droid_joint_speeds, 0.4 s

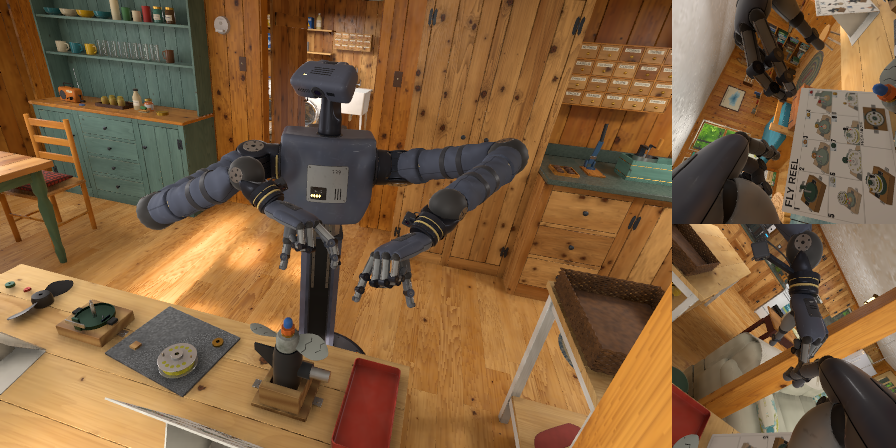R joints 75 40 -53 113 74 -63 -4, 542 -45 395, 39 18 -90, 33 89 32, 96, tips 15 -12 123, 23 106 124, 6 106 125, -10 40 66, -21 39 60. L joints -60 137 61 98 116 -22 -39, 626 100 377, 52 -12 -85, -23 94 -27, 72, tips 15 12 123, 15 -105 124, 6 -43 74, -10 -40 67, -21 -39 60. Torso joints 749. Base. Camera 1160 -40 806, -89 6 -46, 4 100 7

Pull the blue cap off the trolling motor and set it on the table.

[0.07, -0.02, -0.01, -0.13, 0.49, -0.22, -0.18, 0.00, 0.000, 0.000, 0.000, 0.000, 0.000, 0.000, 0.000, 0.000, 0.000, 0.000, 0.000, 0.000, 0.000, 0.000, 0.000, 0.00, 0.00, 0.00, 0.00, 0.00, 0.01, 0.00, 0.25, 0.000, 0.000, 0.000, 0.000, 0.000, 0.000, 0.000, 0.000, 0.000, 0.000, 0.000, 0.000, 0.000, 0.000, 0.000, 0.003, 0.000, 0.000, 0.000]
